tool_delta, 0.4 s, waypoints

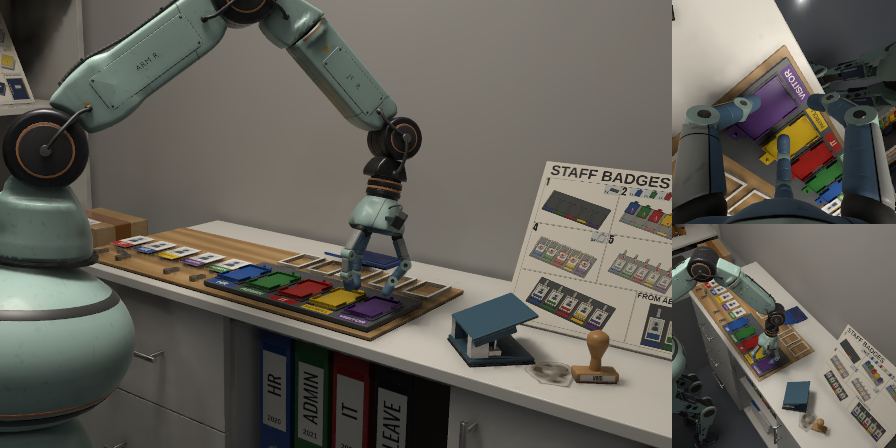R 57 406 1285, -18 95 -24, -97 -13 22, 61, tips 0 -38 146, 33 19 147, -34 19 146. Base. Camera 477, 0 23 97, 100 -2 0

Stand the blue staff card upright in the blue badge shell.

R430634485500500497499t500500500i500500500m501500500 B500500500
